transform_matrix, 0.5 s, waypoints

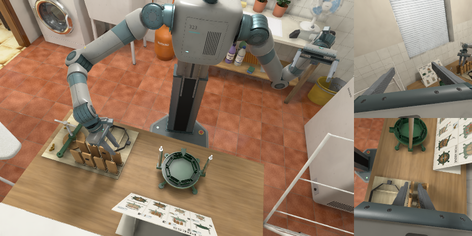R 540 -363 177, 8 37 -93, 98 -19 1, 34. L 321 432 606, 87 -48 -7, -49 -86 -16, 128. Base. Camera 1039 -125 1148, -60 4 -80, -7 99 11
right matrix: 0.179 0.981 0.079 0.540 0.909 -0.195 0.368 -0.363 0.376 0.006 -0.926 0.177; gripper: 0.034
left matrix: -0.017 -0.490 0.872 0.321 -0.175 -0.857 -0.485 0.432 0.984 -0.160 -0.071 0.606; gripper: 0.128
base: 0.000 0.000 0.000

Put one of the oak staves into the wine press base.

right matrix: 0.179 0.981 0.076 0.539 0.909 -0.195 0.368 -0.364 0.376 0.003 -0.927 0.132
left matrix: -0.018 -0.489 0.872 0.322 -0.175 -0.857 -0.485 0.432 0.984 -0.161 -0.070 0.606
